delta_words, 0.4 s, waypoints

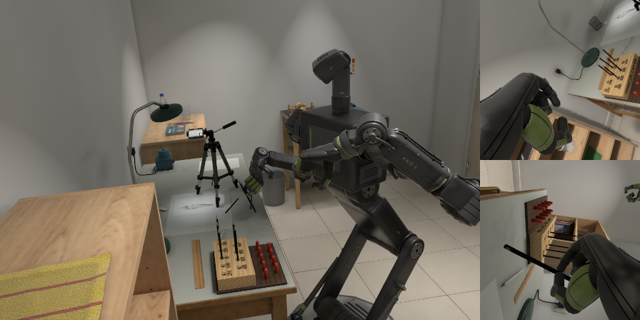R -38 697 1471, -71 55 -45, 46 -13 -88, 0, tips 18 37 106, 19 53 108, 7 45 63, -10 43 56, -22 41 51. L 138 420 909, -35 93 -6, 78 26 -57, 10, tips 18 -29 106, 18 -64 108, 7 -44 74, -10 -40 66, -21 -39 60. Base. Camera 837, -3 34 94, 100 8 0

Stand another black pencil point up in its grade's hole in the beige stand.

R left 14 up 30 near 138 tipnear 3 ccw 18 tipleft 12t501511495i503489492m500500500r500500500l500500500 L right 0 open 1t500500500i500500500m500501500r500500500l500500500 B500500500
